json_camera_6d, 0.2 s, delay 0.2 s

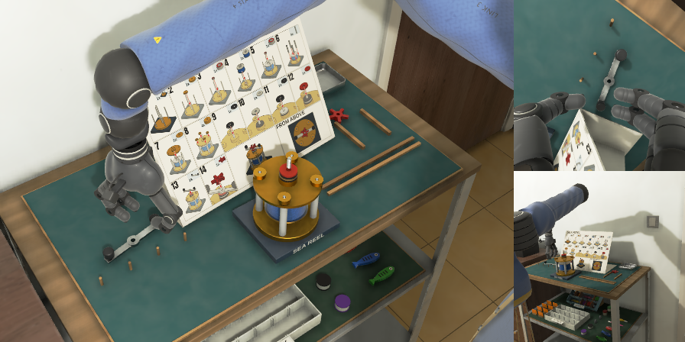R -215 92 1252, -1 70 72, -88 -34 32, 41, tips 0 -33 159, 15 31 160, -15 31 160. Base. Camera 1039, 1 -69 -72
{"arm": {"position": [-0.215, 0.092, 1.252], "rotation": [-0.470, 0.633, -0.616, -0.883, -0.341, 0.323], "gripper": 0.041, "thumb": [0.000, -0.033, 0.159], "index": [0.015, 0.031, 0.160], "middle": [-0.015, 0.031, 0.160]}, "base": [0.000, 0.000, 0.000]}

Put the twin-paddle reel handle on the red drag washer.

{"arm": {"position": [-0.243, 0.116, 1.271], "rotation": [-0.689, 0.515, -0.511, -0.725, -0.504, 0.469], "gripper": 0.041, "thumb": [0.000, -0.034, 0.159], "index": [0.015, 0.031, 0.160], "middle": [-0.015, 0.031, 0.160]}, "base": [0.000, 0.000, 0.000]}
